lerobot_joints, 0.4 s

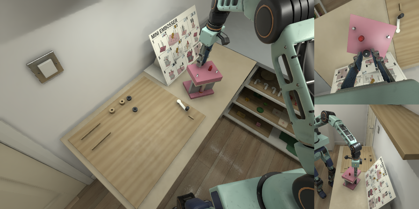R joints -9 56 -20 63 18 64 134, 668 -14 173, 0 0 -100, -57 82 0, 33. Torso joints 430. Base. Camera 68 356 743, 54 -14 -83, -18 -98 4
{"j1.pos": -8.7, "j2.pos": 56.0, "j3.pos": -19.6, "j4.pos": 63.2, "j5.pos": 18.1, "j6.pos": 63.7, "j7.pos": 134.2, "grip.pos": 24, "t1.pos": 430.2, "forward.pos": 0.0, "left.pos": 0.0, "turn_left.pos": 0.0}

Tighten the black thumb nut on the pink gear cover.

{"j1.pos": -4.6, "j2.pos": 55.4, "j3.pos": -11.4, "j4.pos": 62.7, "j5.pos": 10.2, "j6.pos": 63.1, "j7.pos": 97.1, "grip.pos": 24, "t1.pos": 430.2, "forward.pos": 0.0, "left.pos": 0.0, "turn_left.pos": 0.0}
